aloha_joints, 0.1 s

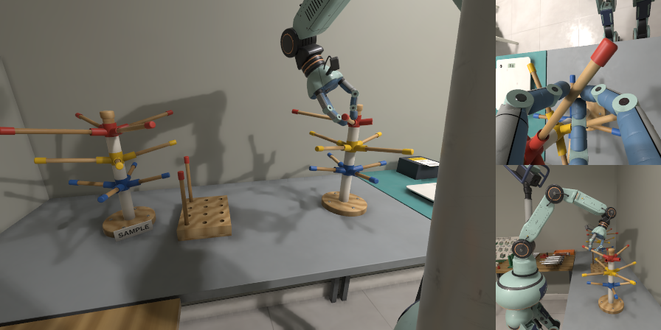R joints -8 24 87 -18 95 -42, 403 -18 322, -47 -37 -80, 43 70 -57, 11, tips 0 -20 148, 8 6 147, -9 6 147. Torso joints 285. Base. Camera -135 335 401, 93 -16 -33, -18 -98 -2
[-0.144, 0.416, 1.521, -0.321, 1.651, -0.740, 0.08, 0.000, -0.020, 0.148, 0.008, 0.006, 0.147, -0.009, 0.006, 0.147, 0.285, 0.000, 0.000, 0.000]

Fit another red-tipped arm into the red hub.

[-0.144, 0.416, 1.521, -0.321, 1.651, -0.739, 0.07, 0.000, -0.023, 0.148, 0.007, 0.000, 0.146, -0.009, 0.005, 0.147, 0.285, 0.000, 0.000, 0.000]
